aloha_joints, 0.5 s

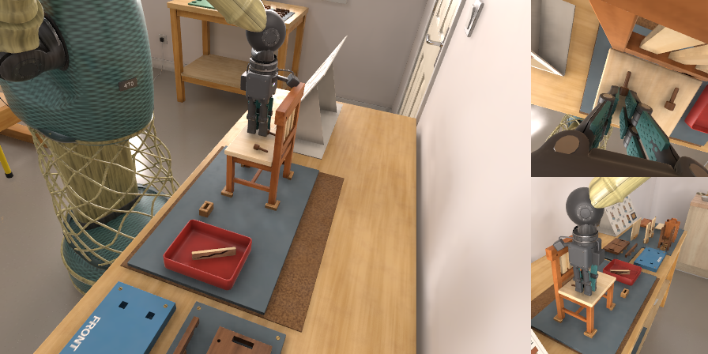R joints 145 2 39 107 -30 -49 32, 638 79 164, 0 0 -100, 35 -94 0, 13. Torso joints 508. Camera 1107 -549 612, -45 65 -61, 78 62 8
[2.535, 0.038, 0.674, 1.871, -0.523, -0.860, 0.566, 0.12, 0.508]

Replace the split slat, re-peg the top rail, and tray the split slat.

[2.619, 0.050, 0.709, 1.874, -0.518, -0.873, 0.603, 0.11, 0.507]
